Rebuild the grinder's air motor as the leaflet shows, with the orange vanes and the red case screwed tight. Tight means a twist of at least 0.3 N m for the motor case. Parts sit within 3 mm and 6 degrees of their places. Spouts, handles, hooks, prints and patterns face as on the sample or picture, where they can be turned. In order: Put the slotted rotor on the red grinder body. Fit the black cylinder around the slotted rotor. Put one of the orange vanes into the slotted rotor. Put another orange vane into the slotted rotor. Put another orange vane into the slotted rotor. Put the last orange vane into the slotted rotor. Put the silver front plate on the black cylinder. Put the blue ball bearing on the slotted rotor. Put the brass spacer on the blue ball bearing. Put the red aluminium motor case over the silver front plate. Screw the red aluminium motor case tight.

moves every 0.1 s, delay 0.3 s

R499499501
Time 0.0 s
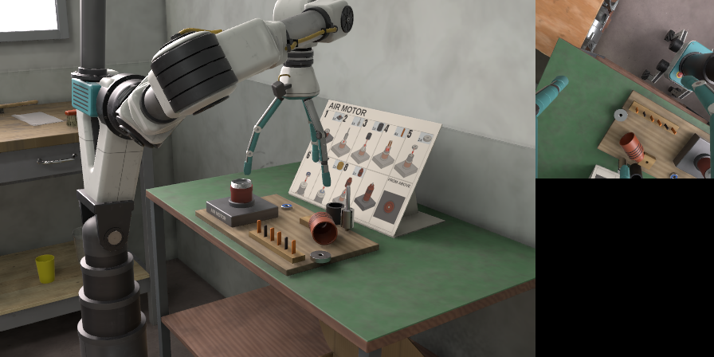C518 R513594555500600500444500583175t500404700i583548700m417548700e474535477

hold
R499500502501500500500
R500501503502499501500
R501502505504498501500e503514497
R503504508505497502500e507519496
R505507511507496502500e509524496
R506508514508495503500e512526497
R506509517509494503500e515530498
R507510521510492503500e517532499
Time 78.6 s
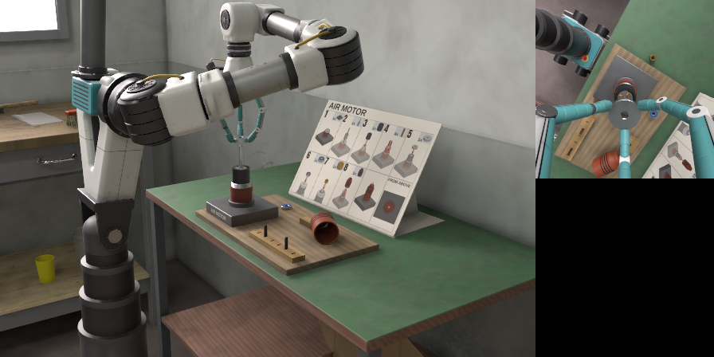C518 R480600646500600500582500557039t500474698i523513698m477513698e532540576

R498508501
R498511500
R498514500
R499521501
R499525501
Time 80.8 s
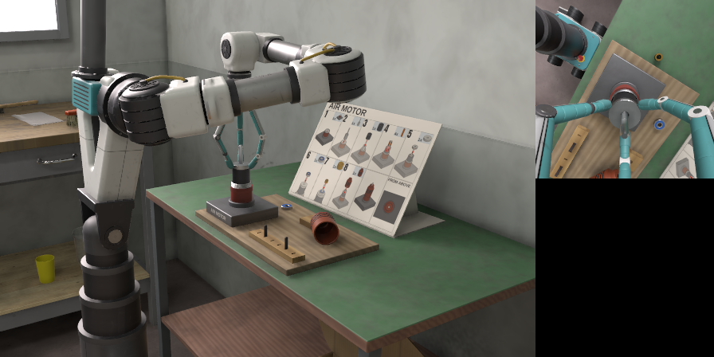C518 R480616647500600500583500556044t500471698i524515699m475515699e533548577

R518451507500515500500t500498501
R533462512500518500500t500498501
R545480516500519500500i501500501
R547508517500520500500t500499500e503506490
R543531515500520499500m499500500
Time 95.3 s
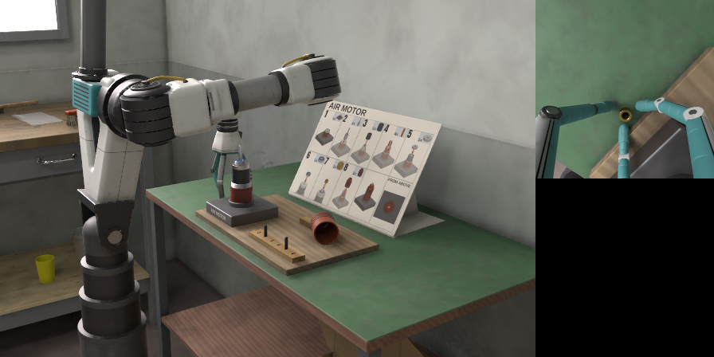C518 R469652675500600500569500428029t500479700i519511700m482510700e524558609

hold
hold
hold
R498497500
R498492500
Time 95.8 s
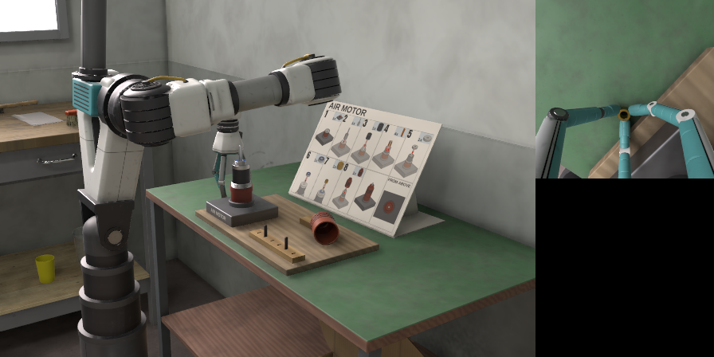C518 R469653675500600500569500428012t500487699i510507698m490506698e524558609

R499482499
R501471496
R502459491
R503449486
R504442483
R505439481e504467473
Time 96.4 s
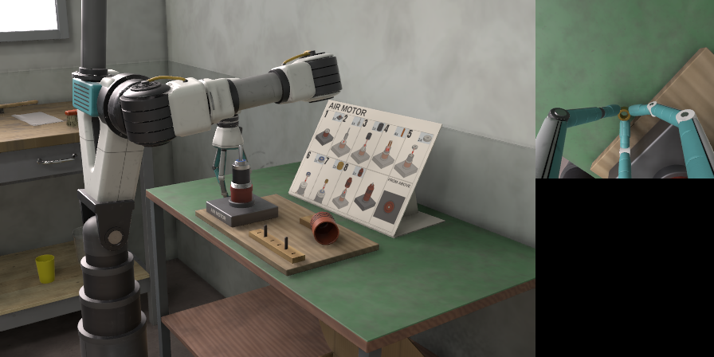C518 R470646674500600500569500428012t500487699i510507698m490506698e524553606

R506438480
R506438479
R507439477
R507440475
R509446471
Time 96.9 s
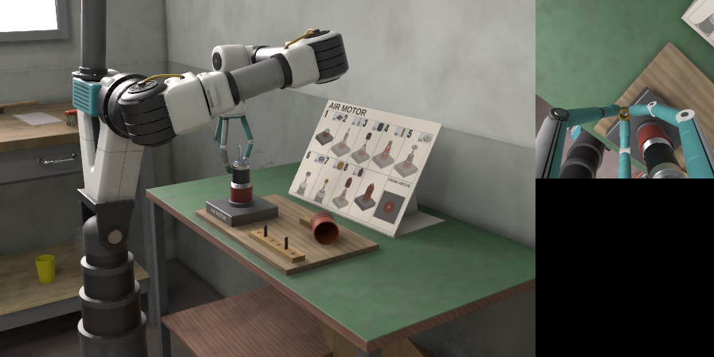C518 R473621667500600500569500428012t500487699i510507698m490506698e526539595

R511456464e504483457
R512474463
R510494467
R506506477
Ri489492496
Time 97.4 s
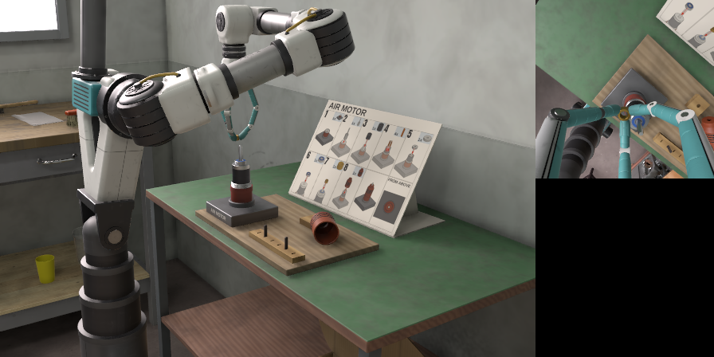C518 R477598654500600501569500428012t500487699i510507698m490506698e528531579

R500503497
hold
hold
hold
R499503501
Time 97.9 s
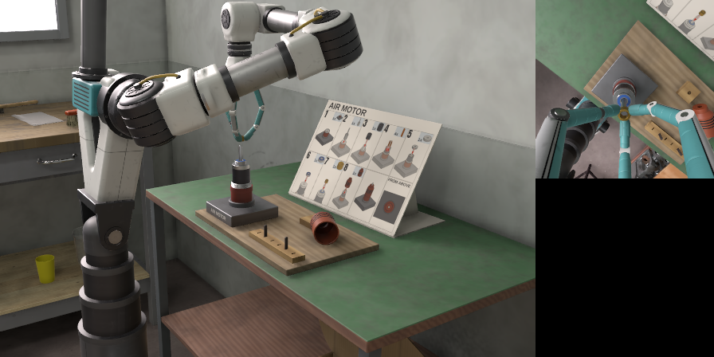C518 R480599646500600500569500428012t500487699i510506698m490506698e529532573

R499506500
R499509500
R499509500
R498511501
R498514501
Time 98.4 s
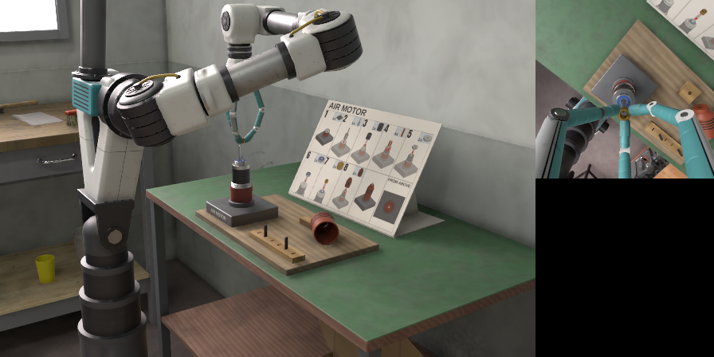C518 R480601646500600500569500428012t500487699i510506698m490506698e530533574

R498519501
R499520500
R499517500
R499512500
R499507500
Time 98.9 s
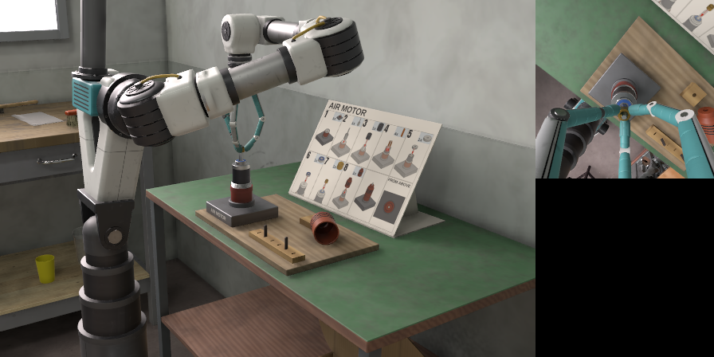C518 R480608647500600500569500428012t500487699i510506698m490506698e531537574

hold
hold
hold
Rt500508498i492494497m509494497
Rt500503499i497498499m503498499
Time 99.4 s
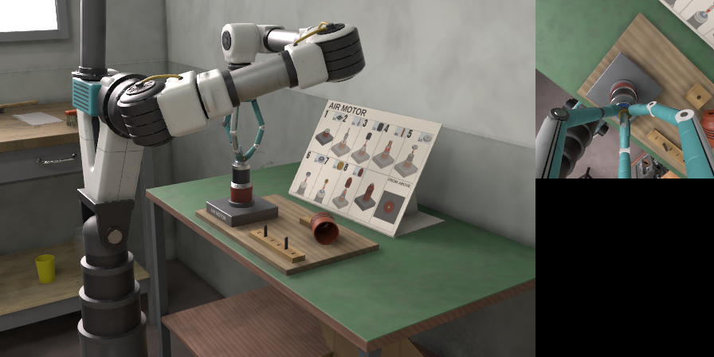C518 R480612646500600500569500428012t500487699i510506698m490506698e531539575

R498499501500499500500t500499500i501500500m499500500
R498498501t500499500i501501500m499501500
R498494501t500498500i501501500m498501500
R499488500t500498500i502501500m498501500e498492495
R499477499500496500500t500494500i505503500m495503500
R502468498500490500500t500489500i511506500m490506500
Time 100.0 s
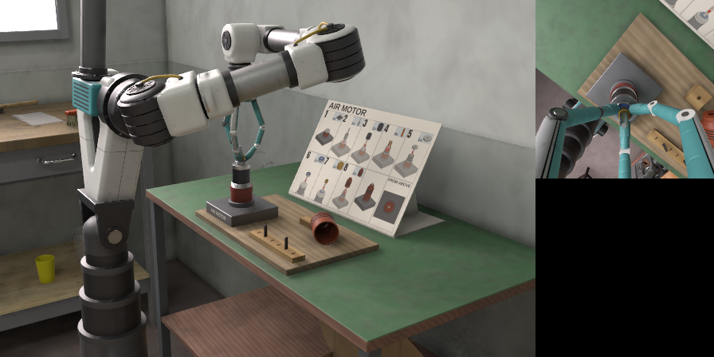C518 R480611646500600500570500428016t500485699i512507699m488507699e531539575

R512464492500478500500t500484500i514508500m485508500
R525467485500467500500t500486500i514508500m486508500
R539482478500461500500
R547498472500460500500
R550514471500463500500e507530450
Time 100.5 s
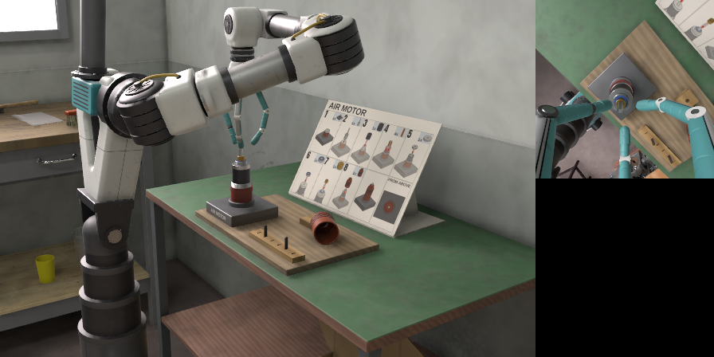C518 R484599644500600500584500446050t500467699i527516699m473516699e531535569

R550523471500466499500e504529452
R548529472500468499500m499500501e501530454
R546533473500468499500e499530458
R544537475500468499500e497529460
R541540476500468499500e495526463
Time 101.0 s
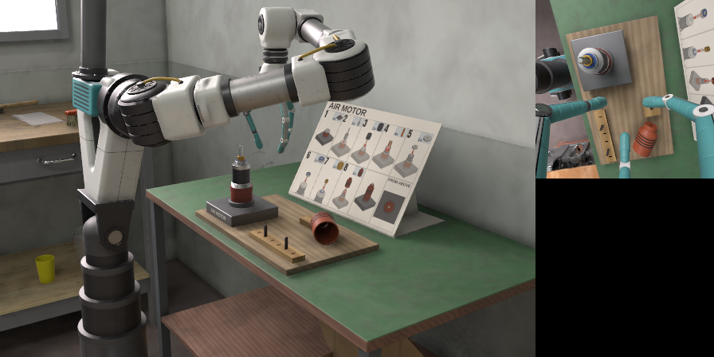C518 R506604633499600501600501497059t500464699i531518699m469518699e534547550

R537542479500469499500
R532543480500471499500
R527538485500475499500
R520529488500481499500
R511517493500488499500
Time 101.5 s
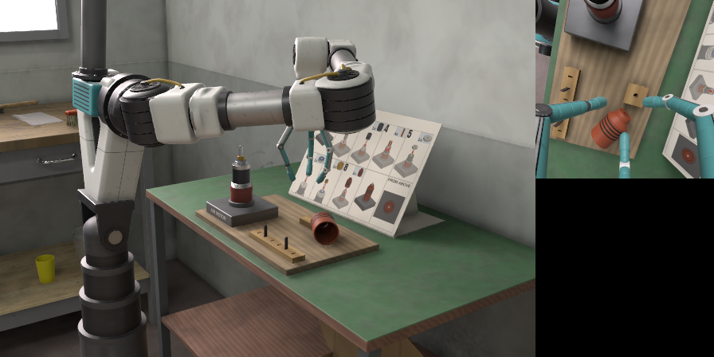C518 R524622623499600500591501542059t500464699i531518699m468518700e532558535

hold
hold
hold
R498499501
hold
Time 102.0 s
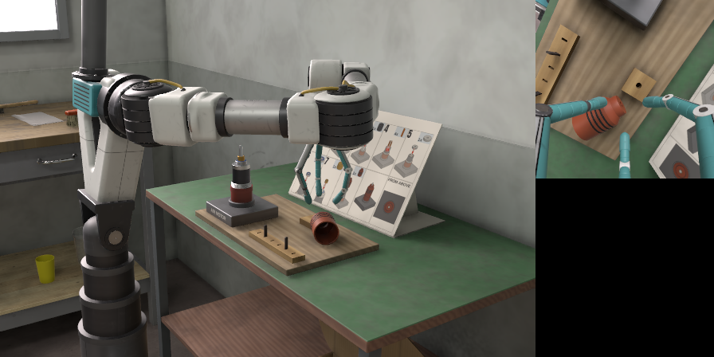C518 R530630619500600500582500558059t500464699i531518699m468518700e532562531

hold
R498509501
R498519501
R498528501
R498530500
R498525500
R498518500
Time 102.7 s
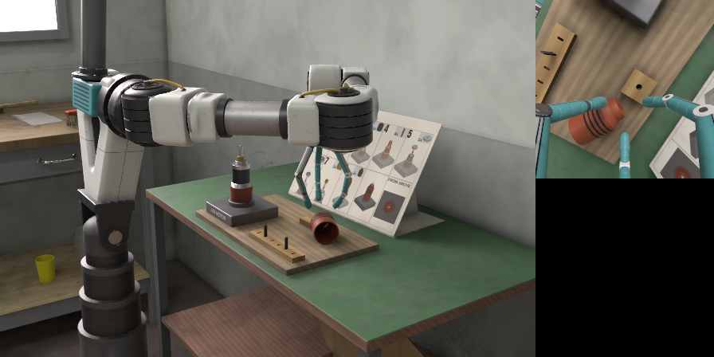C518 R530636620500600500582500557059t500464699i531518699m468518700e532564531

R499509501
R499504501
hold
hold
hold
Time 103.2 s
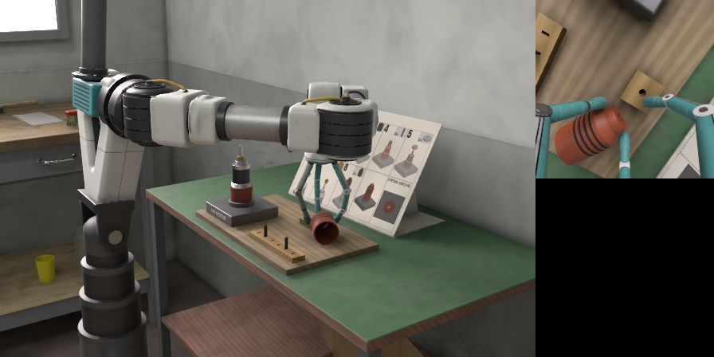C518 R530644620500600500582500557059t500464699i531518699m468518700e532567531

Rt500502501i498499501m503498500
R499499500t500508501i494496501m508496500
Rt500512500i490494500m511494499
R499499500500499500500t500506500i495497500m505497500
Rt500504498i495497498m506496498
R498499501500500500500t500506498i494497498m509493497
hold
